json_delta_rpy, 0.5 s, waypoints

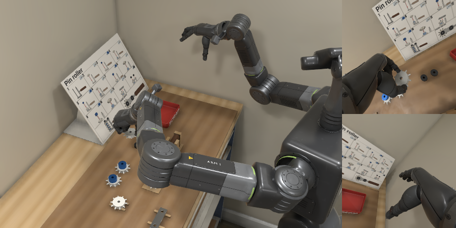R 598 -183 330, 38 -1 -92, 92 0 38, 96, tips 15 -12 123, 21 106 124, 4 106 125, -13 107 122, -28 104 102. L 610 182 145, 4 -15 -99, -96 -26 0, 23, tips 15 -19 124, 14 -70 126, 7 -45 63, -10 -43 56, -22 -42 51. Base. Camera -148 914 1100, 47 -61 -64, -78 -62 1

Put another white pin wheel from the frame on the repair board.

{"right": {"position": {"x": -0.5, "y": 0.7, "z": 0.4}, "rotation": {"roll": -0.1, "pitch": 0.0, "yaw": 0.0}, "thumb": {"thumb_x": 0.0, "thumb_y": 0.1, "thumb_z": 0.0}, "index": {"index_x": 0.0, "index_y": -0.1, "index_z": 0.0}, "ring": {"ring_x": 0.0, "ring_y": -0.1, "ring_z": 0.0}}, "left": {"position": {"x": 4.0, "y": -1.0, "z": -104.3}, "rotation": {"roll": -0.1, "pitch": -0.3, "yaw": 0.5}, "grip": 0.09, "thumb": {"thumb_x": 1.0, "thumb_y": -14.0, "thumb_z": -3.0}, "index": {"index_x": 2.0, "index_y": 14.1, "index_z": -4.0}, "middle": {"middle_x": 0.0, "middle_y": -0.2, "middle_z": 0.6}, "ring": {"ring_x": -0.1, "ring_y": -0.3, "ring_z": -0.2}, "little": {"little_x": 0.4, "little_y": 0.0, "little_z": 0.0}}, "base": {"forward": -0.1, "left": 0.0, "turn_left": 0.0}}
